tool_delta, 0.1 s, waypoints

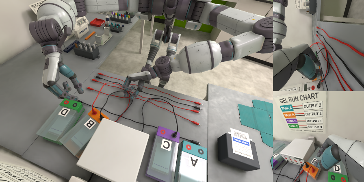R -223 422 311, 54 82 -19, -34 1 -94, 5, tips 21 40 153, 24 76 155, 9 54 92. L -18 585 427, -38 58 -72, 91 7 -42, 5, tips 21 -40 153, 24 -77 155, 9 -54 92. Base. Camera 632, 3 78 62, 100 -4 0

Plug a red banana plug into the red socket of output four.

R500500500500500500499t500500500i500499500m500500500 L502499501500500500501t500501499i500500500m500500500 B500500500
